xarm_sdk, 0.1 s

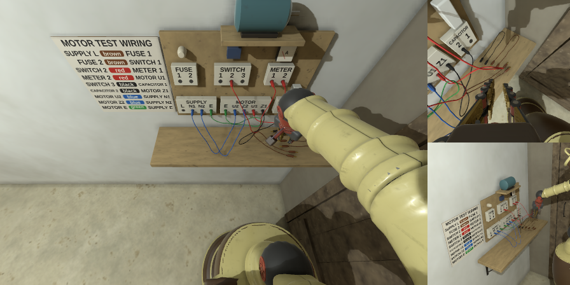R 435 -110 226, 34 -33 -88, -79 -61 -8, 21. Base. Camera 45 188 743, 59 -3 -81, -4 -100 0
arm.set_servo_cartesian([435.0, -110.4, 226.3, -174.9, -27.5, -55.0])
arm.set_gripper_position(133)
base.move(0.0, 0.0, 0.0)

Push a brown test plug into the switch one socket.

arm.set_servo_cartesian([421.8, -139.1, 194.9, -170.6, -24.1, -64.9])
base.move(0.1, 0.0, 0.0)
